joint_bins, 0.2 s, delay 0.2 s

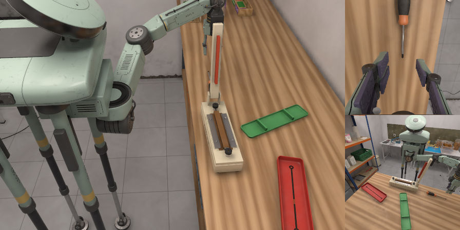R joints -82 106 79 62 -100 -107 107, 625 468 148, 0 -1 -100, -100 0 0, 46. Torso joints 602. Base. Camera 399 -765 889, 2 73 -68, 100 -4 -1

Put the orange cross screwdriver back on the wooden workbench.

128 128 128 128 128 128 128 99 128 128 128 128
